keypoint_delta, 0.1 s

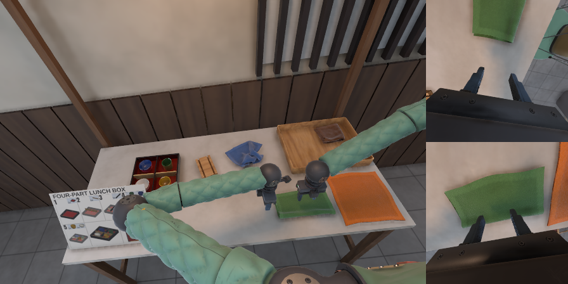R 328 992 515, -1 100 0, 100 1 6, 55. L 137 952 485, 0 100 0, 6 0 -100, 55. Base. Camera 1878, -8 74 67, 99 10 0

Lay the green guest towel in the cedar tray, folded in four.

R500503501 L500500500500500500500500500 B500500500
